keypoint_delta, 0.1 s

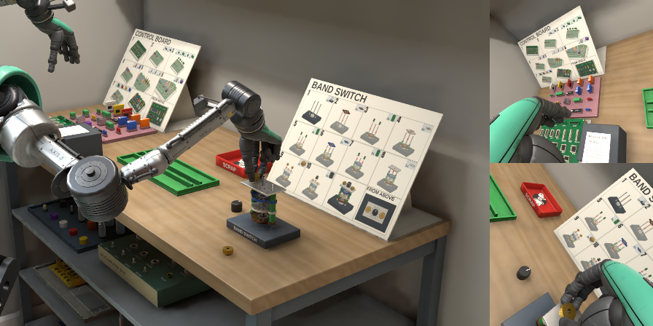R 24 551 1440, -1 100 -1, 43 2 90, 13, tips 14 34 123, 24 61 125, 6 63 124, -9 40 63, -21 39 57. L -479 396 1844, 0 100 0, -32 0 -95, 96, tips 15 12 123, 21 -106 124, 4 -106 125, -13 -107 122, -28 -104 102. Base. Camera 1525, 0 34 94, 100 -1 0

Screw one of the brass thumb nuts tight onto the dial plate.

R499499502498501519503501482t503515495i499491497m500492497r500500498l501500498 L500501501 B500500500
